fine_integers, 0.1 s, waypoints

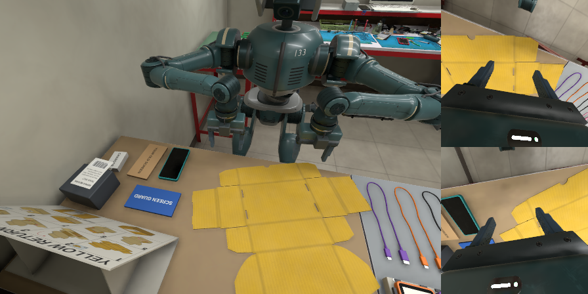R 418 -130 119, -1 0 -100, -9 100 0, 85. L 389 144 100, 0 0 -100, -13 99 0, 82. Base. Camera 901 -9 606, -68 -20 -71, -26 97 -2
41758,-12970,11872,1474,-31329,4,8506,38885,14411,10033,-2089,31334,18,8236,0,0,0

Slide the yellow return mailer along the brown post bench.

48582,-4381,9174,2575,-31348,10,7000,37987,16286,7356,-3528,31208,14,2886,-30,-11,0
